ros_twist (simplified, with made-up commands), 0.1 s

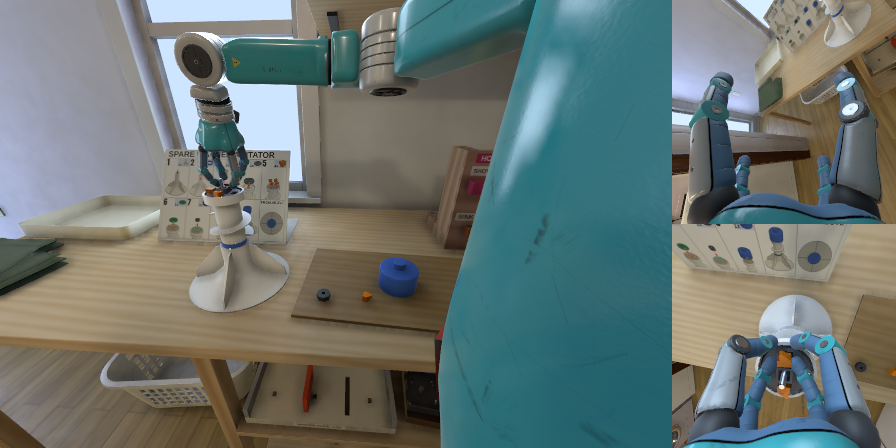R 591 -350 243, 25 -11 -96, -95 14 -27, 24, tips 0 -18 123, 18 0 123, 0 19 123, -19 0 123. L 383 254 457, 70 -53 -48, -66 -74 -15, 126, tips 0 73 123, 73 0 123, 0 -73 123, -73 0 123. Base. Head -57 26. Camera 127 -77 368, 50 -75 -43, -83 -55 0

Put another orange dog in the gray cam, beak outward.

right_twist: {linear: {x: -0.003, y: 0.002, z: -0.012}, angular: {x: 0.05, y: 0.25, z: 0.00}}
right_gripper: {position: 0.021}
right_thumb: {thumb_x: 0.000, thumb_y: 0.000, thumb_z: 0.000}
right_index: {index_x: 0.000, index_y: 0.000, index_z: 0.000}
right_middle: {middle_x: 0.000, middle_y: 0.000, middle_z: 0.000}
right_ring: {ring_x: 0.000, ring_y: 0.000, ring_z: 0.000}
left_twist: {linear: {x: 0.000, y: 0.000, z: 0.000}, angular: {x: 0.00, y: 0.00, z: 0.00}}
left_gripper: {position: 0.126}
left_thumb: {thumb_x: 0.000, thumb_y: 0.000, thumb_z: 0.000}
left_index: {index_x: 0.000, index_y: 0.000, index_z: 0.000}
left_middle: {middle_x: 0.000, middle_y: 0.000, middle_z: 0.000}
left_ring: {ring_x: 0.000, ring_y: 0.000, ring_z: 0.000}
cmd_vel: {linear: {x: 0.000, y: 0.000}, angular: {z: 0.00}}
head: {pan: 0.00, tilt: 0.00}
